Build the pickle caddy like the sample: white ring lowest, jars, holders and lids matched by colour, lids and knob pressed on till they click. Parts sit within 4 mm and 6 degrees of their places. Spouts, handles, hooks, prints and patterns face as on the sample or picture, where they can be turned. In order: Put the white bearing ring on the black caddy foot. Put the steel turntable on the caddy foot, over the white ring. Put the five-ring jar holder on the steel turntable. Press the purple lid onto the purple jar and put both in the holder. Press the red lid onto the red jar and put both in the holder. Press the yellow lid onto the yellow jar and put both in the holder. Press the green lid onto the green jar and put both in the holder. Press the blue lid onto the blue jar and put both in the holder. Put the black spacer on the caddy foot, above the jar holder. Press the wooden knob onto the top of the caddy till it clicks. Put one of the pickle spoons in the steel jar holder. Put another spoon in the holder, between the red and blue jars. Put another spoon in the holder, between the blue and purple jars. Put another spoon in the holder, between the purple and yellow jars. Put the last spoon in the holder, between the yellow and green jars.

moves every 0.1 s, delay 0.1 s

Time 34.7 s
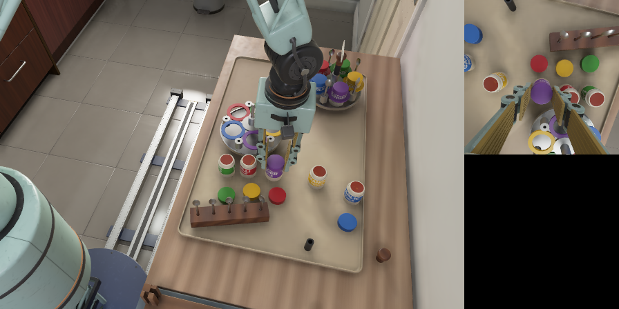C555 R532692384501600500401501514044e478504368

R500498500
hold
R500495500
R500489500
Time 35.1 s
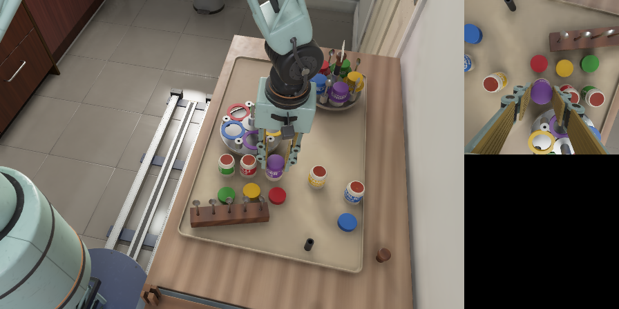C555 R532692384500600500401500514044e478504368

R498478503500494500500
R496466507500483500500
R491464516500471501500
R485472527500462501500
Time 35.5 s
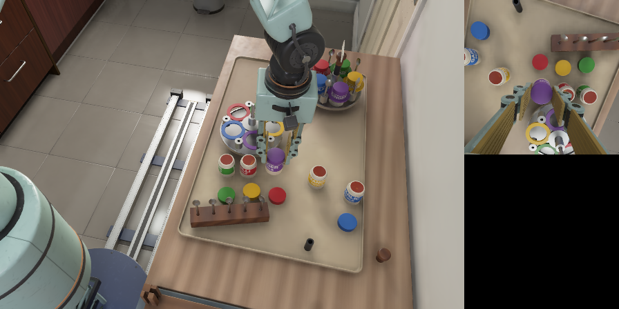C555 R531684385501600500400501503044e472498367

R480486536500459501500
R477496540500459500500
R480503535501469500500
R486507523501483501500
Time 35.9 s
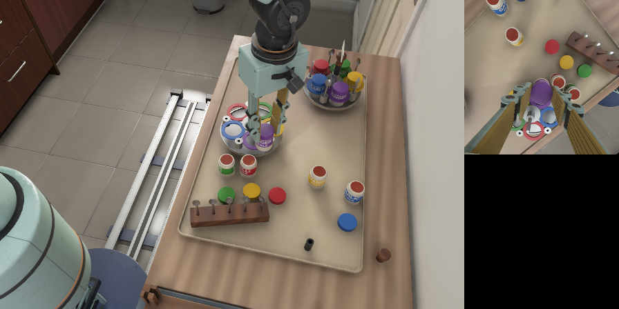C555 R523676399501600499415500448044e462493374

R492506512
hold
hold
hold
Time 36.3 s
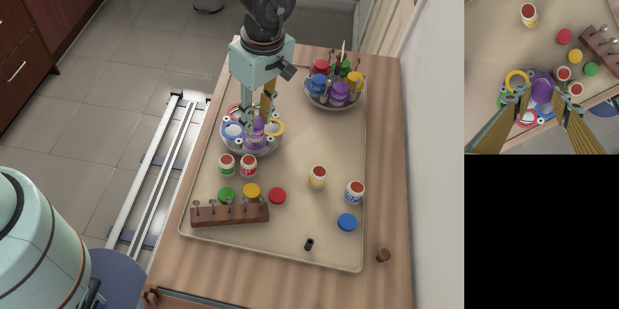C555 R519678406500600499423500436044e461494378

R500500500500500500500
R500502500
R500506500
R500509499
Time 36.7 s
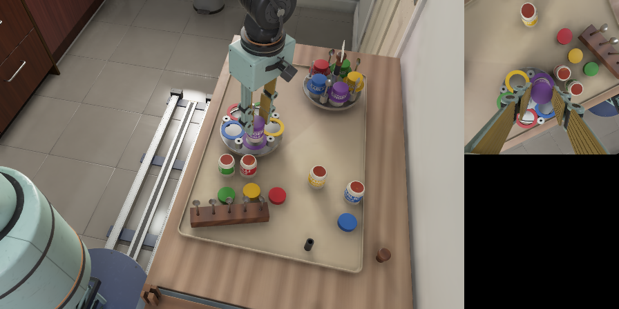C555 R519678406500600500423500436044e462495378

R500511499
R500514500
R500518500
R500518500
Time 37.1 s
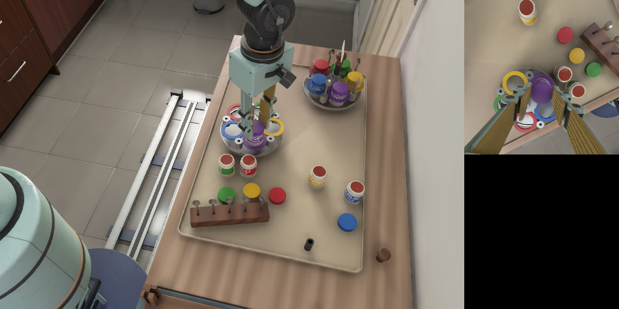C555 R519683405500600500423500436044e465497380

R500513500
R500507500
hold
R500500500
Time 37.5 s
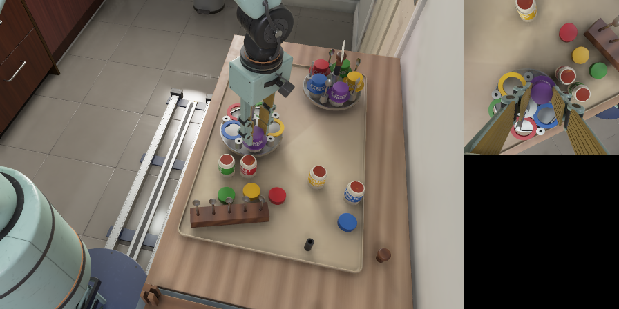C555 R519690405500600500423500436044e469501381

hold
hold
R500500500500499500510
hold
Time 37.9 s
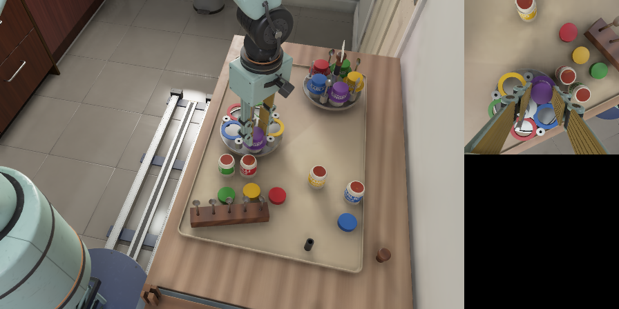C555 R519690405500600500423500436044e469501381

hold
hold
hold
hold
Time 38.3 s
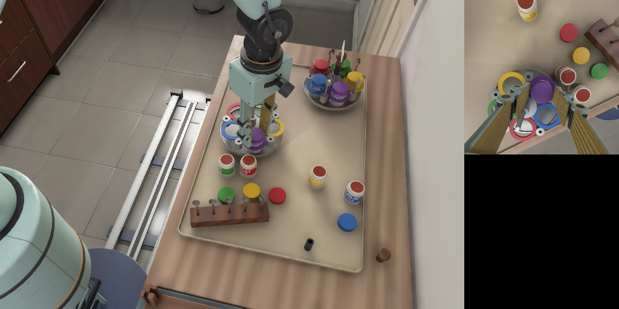C555 R519690405500600500424500435054e469501381

R500497500
R500491500
R501482498
R502474495500498500500
R506476486500490500503
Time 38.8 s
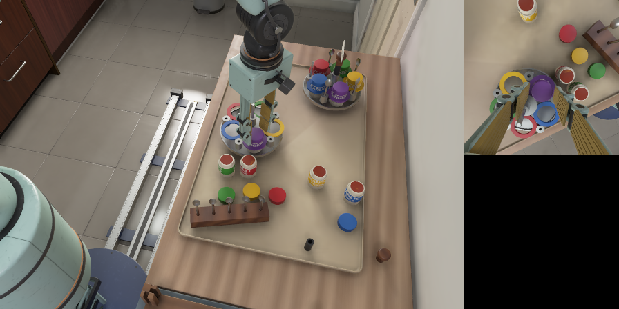C555 R519686405500600500424500435054e467499380

R510485474500479500500
R514497466500471501500
R513504465500467501500
R513508467499465500500
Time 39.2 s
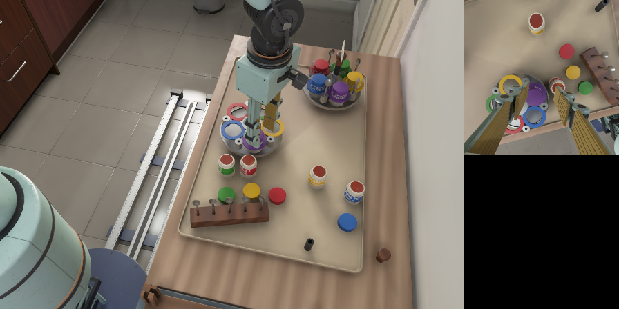C555 R523679396500600501444501417057e465495372

R513510468499464499500
R513512468499464499500
R513515466499466499500
R513517465499468499500
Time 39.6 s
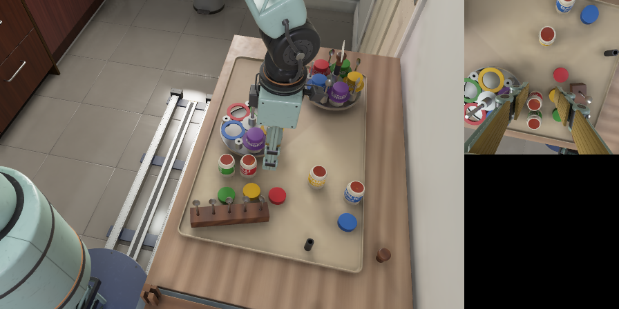C555 R529683382500600501492501400057e471497364

R511518470499475499500
R508516481498486499500
R503512492498495499500
R501506498
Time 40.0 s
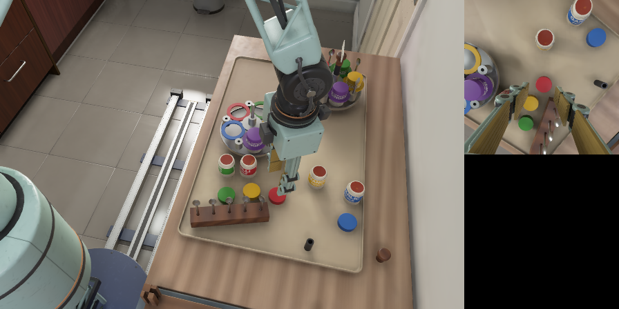C555 R533690370500600502527502404057e478502357

hold
hold
R500507501
R500515500
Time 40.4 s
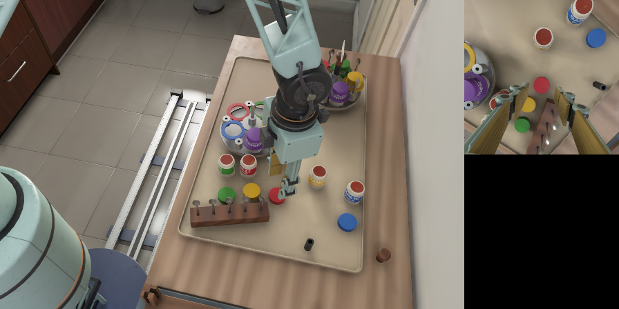C555 R533692369500600500529500404057e479503358

R500527500
R499533500
R500529501500500500500
R500519500
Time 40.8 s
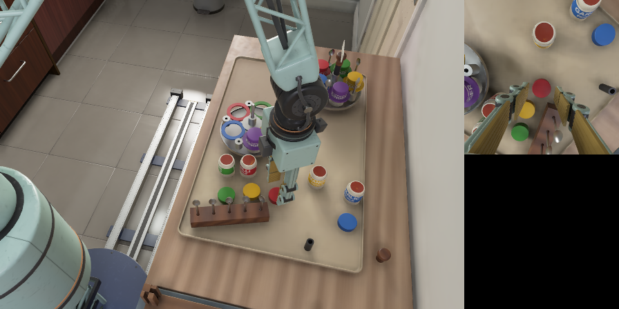C555 R533702369500600500529500404057e486509359

R500508500
hold
hold
R500499500500500500478
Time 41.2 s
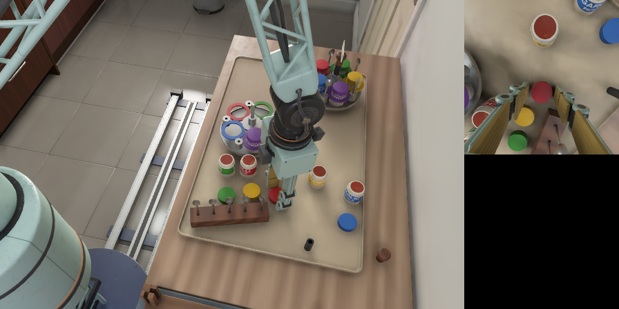C555 R533707369500600500529500404057e489513360

hold
hold
hold
hold
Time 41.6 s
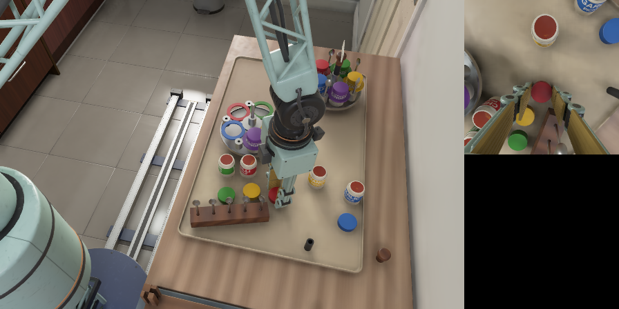C555 R533707369500600500529500404045e489513360

hold
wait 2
R500494500
R500487500
R500477500
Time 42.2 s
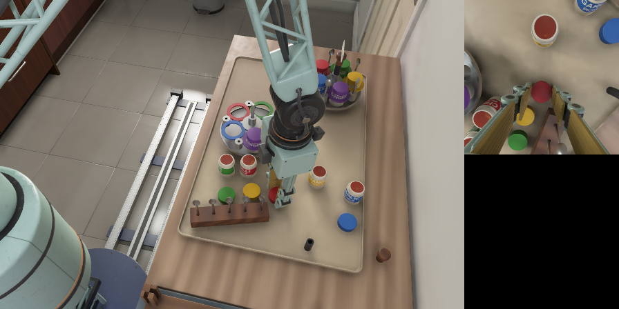C555 R533706369500600500529500404044e489513360

R499471501
R494471506500497500500
R487477512500493500500
R483486518500488501500
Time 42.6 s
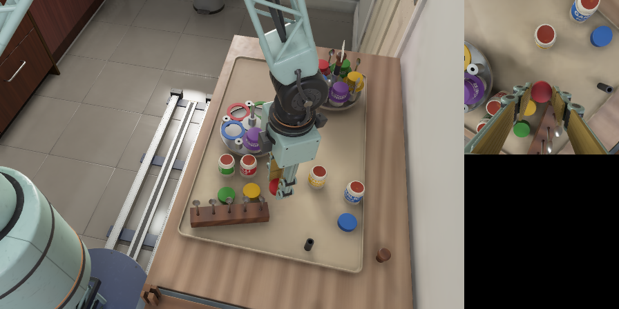C555 R532695370500600500530500405044e481505359

R480490522500485501500
R479492523500483501500
R478493523500482501500
R478496523501483501500
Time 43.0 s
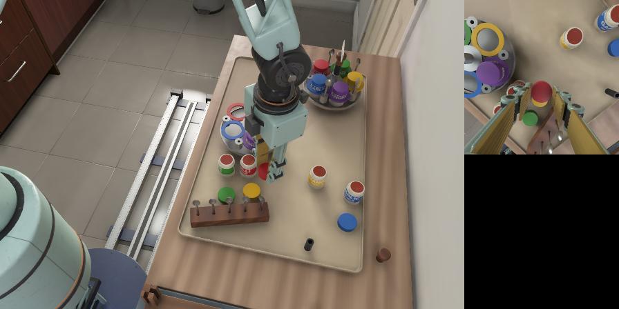C555 R526690378501600500546499411044e474500365

R479498523501486501500
R483502517501491501500
R489505511501496501500
R495504504
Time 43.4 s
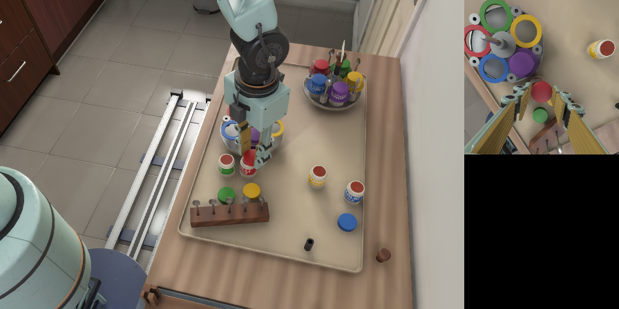C555 R516689388501600499566499425044e469497371

hold
R500500500
hold
hold
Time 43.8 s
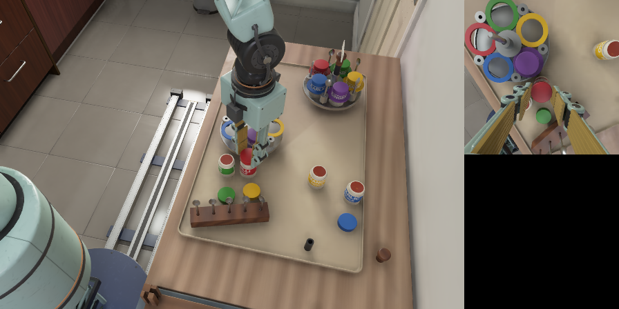C555 R515690389500600500566500425044e469498372

hold
R500503500
R500507500
R501510500
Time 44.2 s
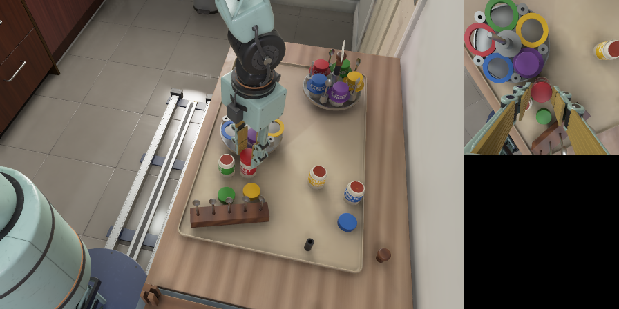C555 R515691389500600500566500425044e469498372

R500511500
R500512500
R500514500
R500515500
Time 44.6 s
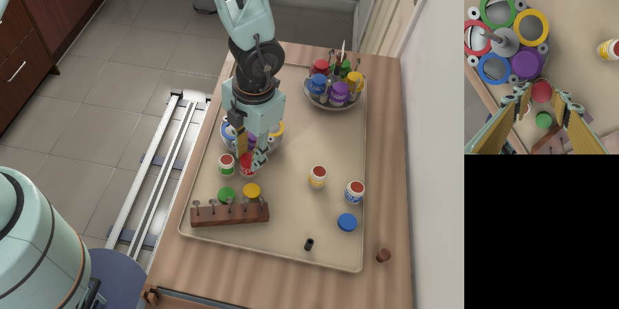C555 R515695389500600500566500425044e473501373

R500518500
R500518500
hold
hold
